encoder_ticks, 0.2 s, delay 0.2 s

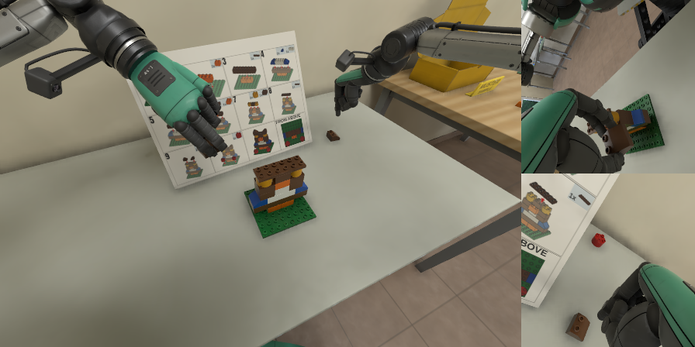R joints 120 31 -107 67 93 -49 17, 740 -136 90, 1 0 -100, 93 36 1, 0, tips 21 44 80, 17 48 124, 6 44 74, -10 40 66, -22 39 60. L joints 113 64 -79 108 134 -81 -93, 470 146 178, 30 -28 -91, 68 74 0, 26, tips 15 -26 124, 23 -67 125, 6 -67 125, -10 -43 56, -22 -42 51. Torso joints 117. Base. Head 8 30. Camera 221 12 383, 66 12 -74, 13 -99 -4
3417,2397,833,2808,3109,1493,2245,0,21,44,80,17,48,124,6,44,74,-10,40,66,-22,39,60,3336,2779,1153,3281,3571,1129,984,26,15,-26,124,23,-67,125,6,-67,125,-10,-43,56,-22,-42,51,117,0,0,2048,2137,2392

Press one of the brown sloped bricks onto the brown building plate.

3418,2396,834,2808,3110,1492,2245,0,21,45,81,17,48,124,6,44,74,-10,40,66,-22,38,60,3357,2564,1126,3188,3592,1123,941,11,17,-52,115,22,-54,121,5,-55,120,-10,-43,55,-22,-42,50,116,0,0,2048,2136,2392
